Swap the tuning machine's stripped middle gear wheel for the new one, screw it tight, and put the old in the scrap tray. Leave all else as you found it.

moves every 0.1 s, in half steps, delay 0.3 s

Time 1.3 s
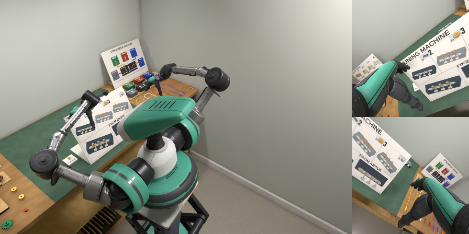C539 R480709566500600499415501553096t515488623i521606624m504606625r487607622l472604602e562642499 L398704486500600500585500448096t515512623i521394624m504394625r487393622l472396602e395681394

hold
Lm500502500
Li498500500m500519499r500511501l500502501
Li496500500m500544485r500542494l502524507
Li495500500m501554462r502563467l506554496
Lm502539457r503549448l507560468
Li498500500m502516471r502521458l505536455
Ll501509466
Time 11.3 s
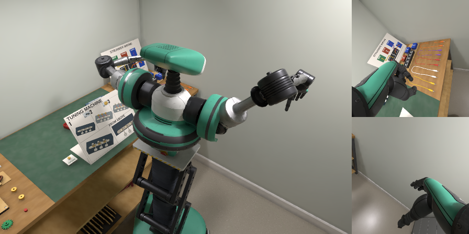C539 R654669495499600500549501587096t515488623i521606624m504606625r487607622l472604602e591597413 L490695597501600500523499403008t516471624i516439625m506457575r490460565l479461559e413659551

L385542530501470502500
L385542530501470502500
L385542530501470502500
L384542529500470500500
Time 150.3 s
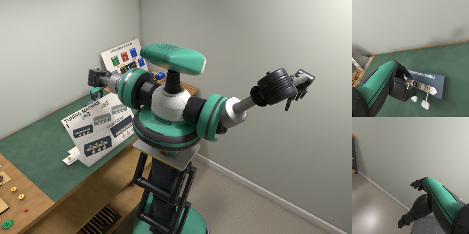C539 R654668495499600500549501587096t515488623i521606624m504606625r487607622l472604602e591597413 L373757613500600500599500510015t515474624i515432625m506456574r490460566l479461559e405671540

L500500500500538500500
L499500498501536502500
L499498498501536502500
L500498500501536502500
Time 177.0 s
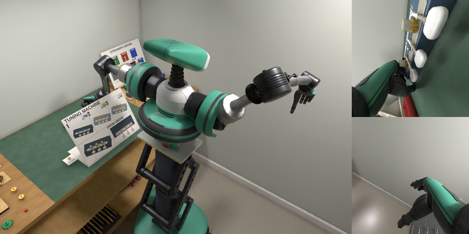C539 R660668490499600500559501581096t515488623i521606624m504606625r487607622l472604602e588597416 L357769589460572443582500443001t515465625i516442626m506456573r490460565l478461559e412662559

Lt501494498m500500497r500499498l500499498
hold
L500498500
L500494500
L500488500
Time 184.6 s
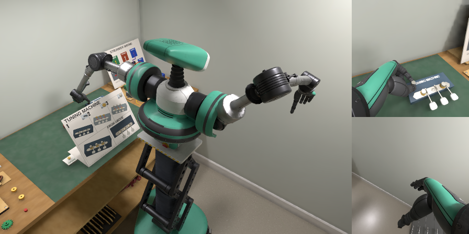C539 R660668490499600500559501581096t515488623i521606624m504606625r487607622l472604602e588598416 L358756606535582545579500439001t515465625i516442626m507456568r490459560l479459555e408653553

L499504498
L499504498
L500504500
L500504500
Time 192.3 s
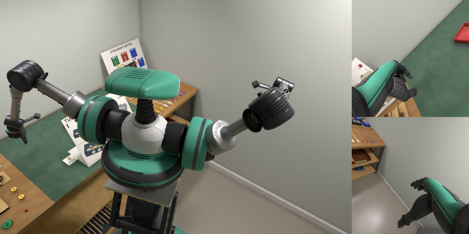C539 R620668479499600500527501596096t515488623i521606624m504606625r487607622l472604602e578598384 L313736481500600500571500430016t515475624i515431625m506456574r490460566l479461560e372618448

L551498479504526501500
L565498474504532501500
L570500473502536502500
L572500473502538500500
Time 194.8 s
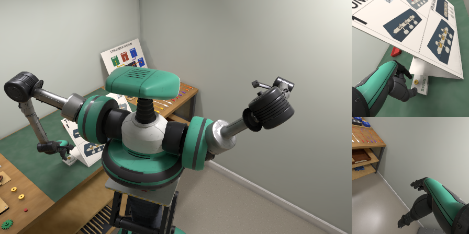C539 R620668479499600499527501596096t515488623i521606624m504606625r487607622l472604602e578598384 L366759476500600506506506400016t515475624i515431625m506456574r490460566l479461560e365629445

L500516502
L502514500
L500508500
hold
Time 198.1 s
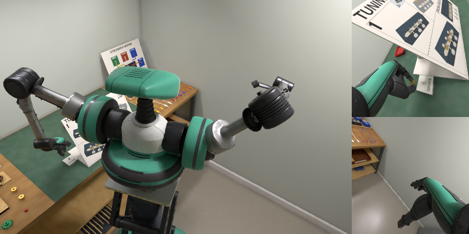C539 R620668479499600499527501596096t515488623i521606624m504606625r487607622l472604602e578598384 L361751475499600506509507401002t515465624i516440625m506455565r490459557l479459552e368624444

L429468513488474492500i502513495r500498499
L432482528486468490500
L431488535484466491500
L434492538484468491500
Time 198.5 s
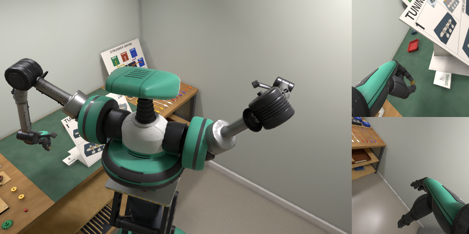C539 R620668479499600499528501596096t515488623i521606624m504606625r487607622l472604602e578597384 L346739473501600504521504402002t515465624i516440625m506455563r490459557l478458551e374614442

L434492538484468491500
L434494542484470493500
L440496549483474497500
L450502560479484508500
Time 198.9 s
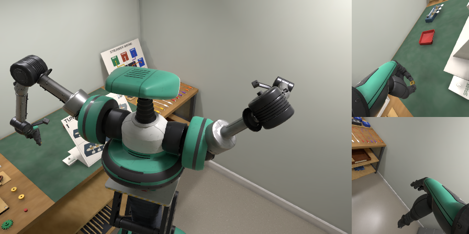C539 R620668479499600499527501596096t515488623i521606624m504606625r487607622l472604602e578598384 L332736480508599493543491410002t515466624i516440625m506456563r490457556l478458551e375613449

L461510564478490516500
L474510547489484516500
L484508525502472512500
L488504510508466511500
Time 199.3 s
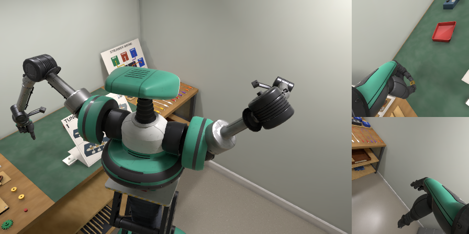C539 R620668479499600499528501596096t515488623i521606624m504606625r487607622l472604602e578598384 L321736490509598481556479420002t515466624i516440625m506456563r490457556l478458551e377618464

L489504504510464510500
L490506502510464508500
L492510503507464507500
L493508505508464509500
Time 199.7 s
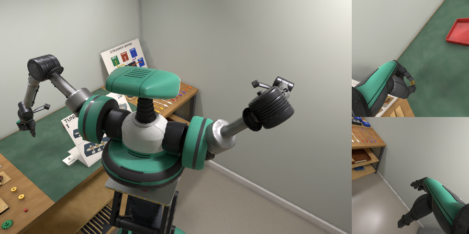C539 R620668479499600499528501596096t515488623i521606624m504606625r487607622l472604602e578598384 L316738496504599484575486435002t515466624i516440625m506456563r490457556l478458551e377620466

L491508506508466509500
L491506506508466509500
L491506506506464509500
L491506508508464511500
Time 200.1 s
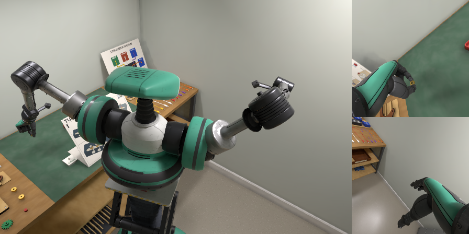C539 R620668479499600499527501596096t515488623i521606624m504606625r487607622l472604602e578598384 L315740497502600491590494456002t515466624i516440625m506456563r490457556l478458551e369624451

L491508506508464511500
L491506506508466509500
L491506506505468507500
L492504503505474507500
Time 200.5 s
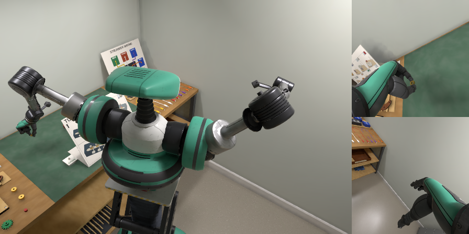C539 R620668479499600499527501596096t515488623i521606624m504606625r487607622l472604602e578598384 L313741498498600496597501478002t515466624i516440625m506456563r490457556l478458551e367627450

L496504503505482505500
L498502500503490504500
hold
hold
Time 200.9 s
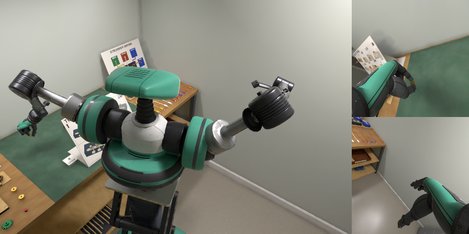C539 R620668479499600499527501596096t515488623i521606624m504606625r487607622l472604602e578598384 L311743499494600499600506499002t515466624i516440625m506456563r490457556l478458551e366631451

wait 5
B501500499
B506500495
B512500490
B519500485
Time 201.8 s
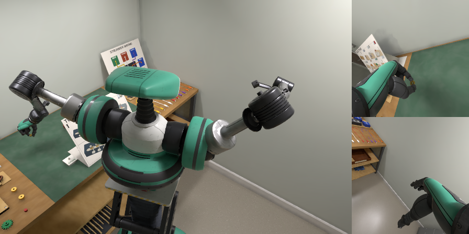C539 R620668479499600499528501596096t515488623i521606624m504606625r487607622l472604602e578598384 L311743499493600500600507502002t515466624i516440625m506456563r490457556l478458551e366632451

B526500481
Lt502486496i502512496 B532500476
B536500472
B540500468
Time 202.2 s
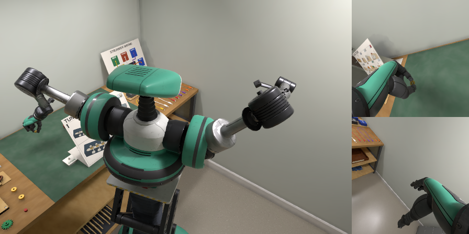C539 R624668480499600500531501595096t515488623i521606624m504606625r487607622l472604602e578598388 L316743513493600501600507498002t515466624i516440625m506456563r490457556l478458551e369632463

B543500466
B546500464
B547500464
B547499464
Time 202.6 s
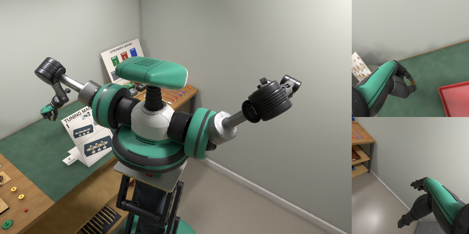C539 R633668483499600500539501592096t515488623i521606624m504606625r487607622l472604602e580598393 L328743539493600501599507490002t516465624i516440625m506456563r490457556l478458551e376632482

B545499465
B543500466
B540500468
B536500472
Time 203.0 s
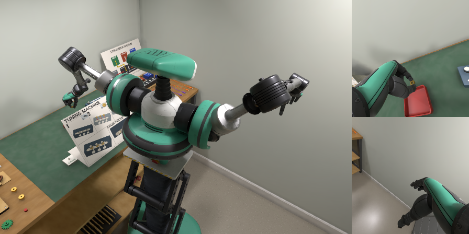C539 R645668487499600499548501588096t515488623i521606624m504606625r487607622l472604602e583598402 L348743574493600501598507480002t516465624i516440625m506456563r490457556l478458551e389632512

L498500496 B531500476
B526500480
B520500485
B512500490
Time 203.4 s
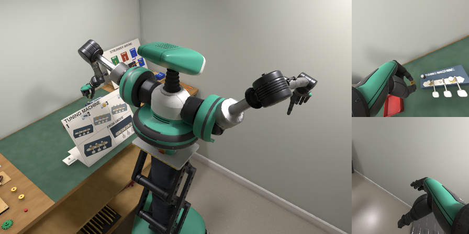C539 R657669488499600499556501583096t515488623i521606624m504606625r487607622l472604602e587598410 L369743603493600502595507470002t516465624i516440625m506456563r490457556l478458551e406632541

B505500496
hold
hold
hold
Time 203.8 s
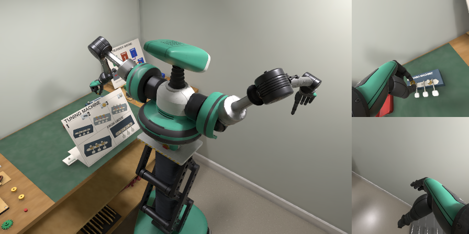C539 R661669488499600499559501581096t515488623i521606624m504606625r487607622l472604602e588598413 L377743613493600502594507467002t516465624i516440625m506456563r490457556l478458551e412632548

hold
hold
L497508502500510500500
L492516502500522500500
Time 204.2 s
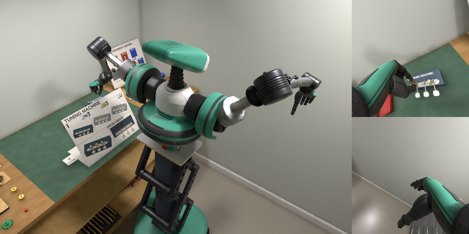C539 R660668487499600500559501581096t515488623i521606624m504606625r487607622l472604602e588598413 L376743612493600502594507467002t516465624i516440625m506456563r490457556l478458551e412632548

L488522503500530500500t500487496
L487524505500534500500
L488526507499534498500
L491528505499530498500
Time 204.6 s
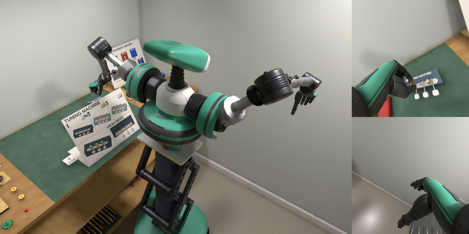C539 R660668487499600500559501581096t515488623i521606624m504606625r487607622l472604602e588598413 L376745612493600503590507458002t516465624i516440625m506456563r490457556l478458551e412632549

L495530503500518500500
L498528501
L500518500
hold
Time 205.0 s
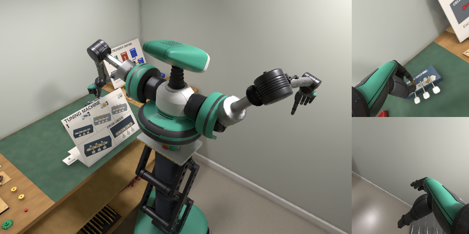C539 R660668487499600500559501581096t515488623i521606624m504606625r487607622l472604602e588598413 L373752614494600503578507438002t516465624i516440625m506456563r490457556l478458551e410637549

L500500500
hold
hold
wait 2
L501498502
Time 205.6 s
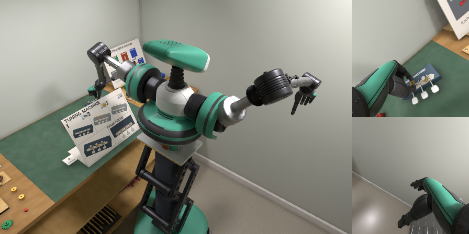C539 R660668487499600500559501581096t515488623i521606624m504606625r487607622l472604602e588598413 L373754614494600504578507438002t516465624i516440625m506456563r490457556l478458551e410639549

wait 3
L500506500
L500514500
L500518500
L500514500
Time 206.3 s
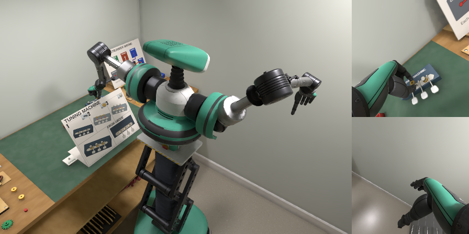C539 R660668487499600500559501581096t515488623i521606624m504606625r487607622l472604602e588598413 L373754614494600504578507438002t516465624i516440625m506456563r490457556l478458551e410639550

L500508500
hold
hold
hold
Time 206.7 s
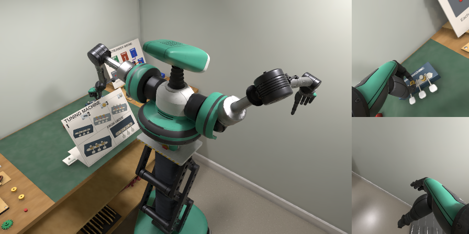C539 R660668487499600500559501581096t515488623i521606624m504606625r487607622l472604602e588598413 L373758614494600504578507438002t516465624i516440625m506456563r490457556l478458551e410642550

hold
L504502500
hold
L502504499
L497504499
hold
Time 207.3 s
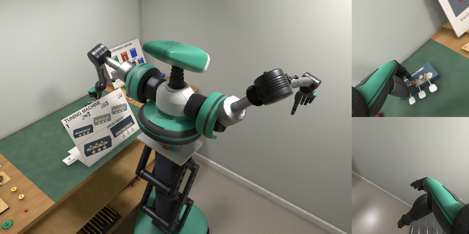C539 R660668487499600500559501581096t515488623i521606624m504606625r487607622l472604602e588598413 L373758614494600504578507438002t516465624i516440625m506456563r490457556l478458551e410642550

L499500498
L501500497
L502500499
L501502502
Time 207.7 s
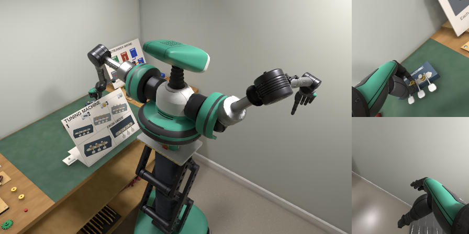C539 R660668487499600500559501581096t515488623i521606624m504606625r487607622l472604602e588598413 L373759614494600504578507438002t516465624i516440625m506456563r490457556l478458551e409643550

L499502503
hold
L497500499
hold
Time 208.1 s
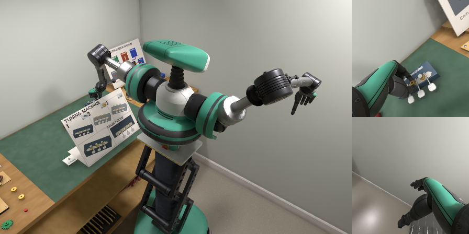C539 R660668487499600500559501581096t515488623i521606624m504606625r487607622l472604602e588598413 L374759614494600504578507438002t516465624i516440625m506456563r490457556l478458551e409643550

L498500497
L501500497
L503500501
hold
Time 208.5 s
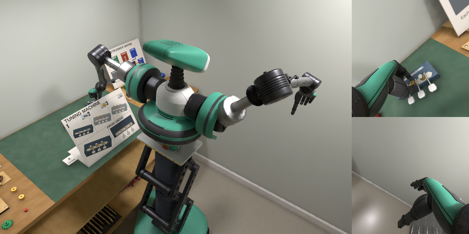C539 R660668487499600500559501581096t515488623i521606624m504606625r487607622l472604602e588598413 L373759614494600504578507438002t516465624i516440625m506456563r490457556l478458551e409643551

L501502502
L498502501
hold
L499502498
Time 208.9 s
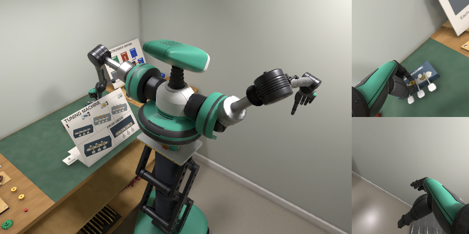C539 R660668487499600500559501581096t515488623i521606624m504606625r487607622l472604602e588598413 L373759614494600504578507438002t516465624i516440625m506456563r490457556l478458551e409643551

hold
L502502499
hold
hold
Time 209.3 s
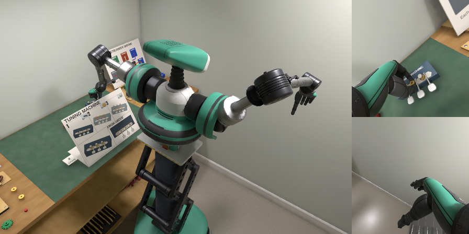C539 R660668487499600500559501581096t515488623i521606624m504606625r487607622l472604602e588598413 L373760614494600504578507438002t516465624i516440625m506456563r490457556l478458551e409644551

hold
L500500500
hold
hold
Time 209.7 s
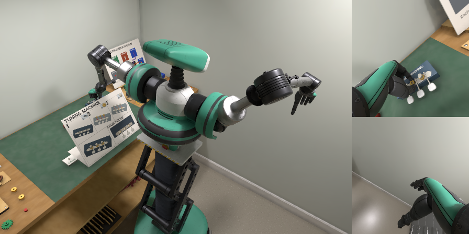C539 R660668487499600500559501581096t515488623i521606624m504606625r487607622l472604602e588598413 L373760614494600504578507438002t515465624i516440625m506456563r490457556l478458551e409644551

hold
Lt500493498i501506498
Lt500499500i500501500
Lt500501500i500499500
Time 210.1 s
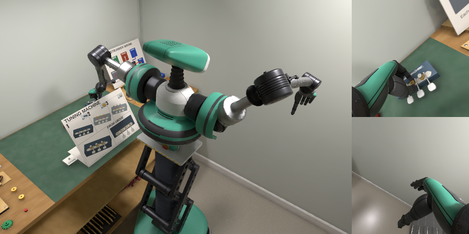C539 R660668487499600500559501581096t515488623i521606624m504606625r487607622l472604602e588598413 L373760614494600504578507438002t515465624i516440625m506456563r490457556l478458551e409644551

Lt500502500i500499500
Lt500502500i500498500
Lt500503500i500498500
Lt500507500i500494500m500500503r500501504l500500502
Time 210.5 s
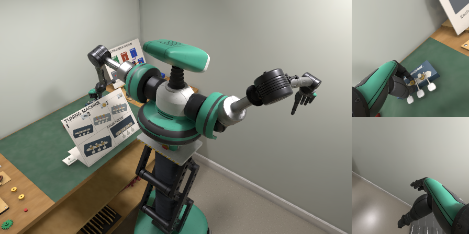C539 R660668487499600500559501581096t515488623i521606624m504606625r487607622l472604602e588598413 L373760614494600504578507438005t515467624i515438626m506456563r490457556l478458551e409644551

Li500496500m500501504l500501503
Lm500502505r500503504l501502506
Lt500503500i499499500m500501506r500501505
Lm500500505r500501505l500500503
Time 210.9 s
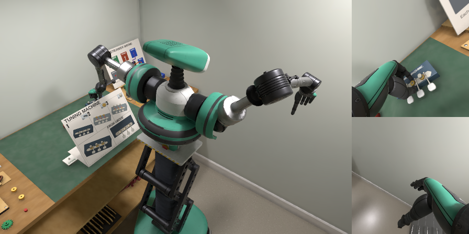C539 R660668487499600500559501581096t515488623i521606624m504606625r487607622l472604602e588598413 L373760614494600504578507438010t515470624i516435626m506456564r490458557l478458551e409644551

Lm500499504r500500504l500500502
Lt500504501m500500502l500500502
Lm500500502
Lm500499502r500500501
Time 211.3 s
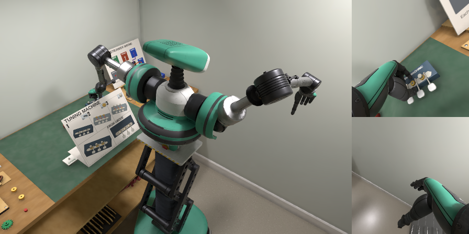C539 R660668487499600500559501581096t515488623i521606624m504606625r487607622l472604602e588598413 L373760614494600504578507438013t515473624i515432626m506457571r490460563l479460557e409644551

Ll500501501
Lt500505501
Lt500505500
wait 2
Lt500505501
Lt500506501
hold
